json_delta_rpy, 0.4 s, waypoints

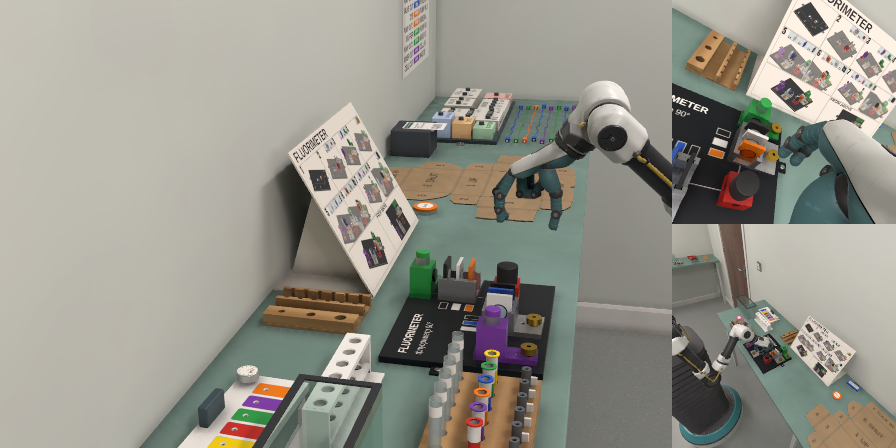R 427 -312 152, 4 5 -100, 91 -42 2, 73, tips 15 2 124, 24 91 126, 6 91 125, -10 40 66, -21 39 60. Base. Camera 585 1166 670, 11 -94 -34, -99 -10 -3

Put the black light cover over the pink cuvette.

{"done": true}
